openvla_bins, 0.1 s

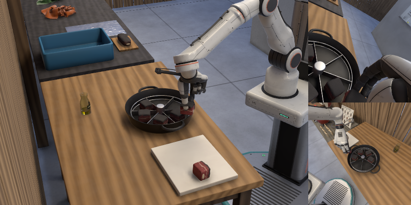R 141 2 1752, 3 86 52, 27 -51 82, 34, tips 21 39 176, 33 95 178, 9 95 177, -14 61 80, -31 60 72. Camera 1042, -2 -85 -52

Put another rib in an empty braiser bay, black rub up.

123 119 143 128 135 132 36 128 128 128 128 127 128 128 128 128 128 128 128 128 128 128
